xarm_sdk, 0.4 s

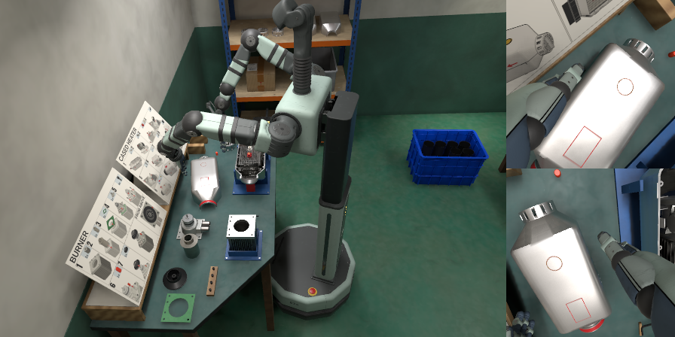R 495 17 988, 52 68 -52, -44 -31 -85, 25, tips 47 87 63, 23 120 81, 3 129 86, -15 122 82. L 516 117 945, -66 -57 -50, -59 -2 81, 25, tips 47 -87 63, 22 -121 81, 4 -129 86, -15 -122 82. Base. Camera -275 1161 2060, 32 -66 -68, -93 -37 -7
right.set_servo_cartesian([495.0, 17.3, 987.7, -121.4, 7.7, -42.4])
right.set_gripper_position(263)
right.move_thumb(46.7, 87.2, 62.8)
right.move_index(22.7, 120.4, 81.0)
right.move_middle(3.4, 129.2, 85.6)
right.move_ring(-14.7, 121.7, 81.6)
left.set_servo_cartesian([515.6, 117.1, 944.8, 121.6, -18.7, -60.4])
left.set_gripper_position(267)
left.move_thumb(46.9, -86.9, 63.0)
left.move_index(22.1, -120.6, 81.3)
left.move_middle(3.9, -129.0, 85.5)
left.move_ring(-14.6, -121.6, 81.6)
base.move(0.0, 0.0, 0.0)

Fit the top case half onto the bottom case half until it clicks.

right.set_servo_cartesian([504.8, 55.7, 959.0, -121.5, 18.1, -59.7])
right.set_gripper_position(265)
right.move_thumb(46.4, 86.9, 63.0)
right.move_index(22.9, 120.1, 81.1)
right.move_middle(3.6, 128.7, 85.4)
right.move_ring(-14.8, 121.2, 81.8)
left.set_servo_cartesian([515.4, 117.4, 944.8, 121.6, -18.7, -60.4])
left.set_gripper_position(266)
left.move_thumb(46.7, -87.0, 63.0)
left.move_index(22.3, -120.3, 81.8)
left.move_middle(4.1, -128.6, 85.8)
left.move_ring(-14.5, -121.5, 82.2)
base.move(0.0, 0.1, 0.0)
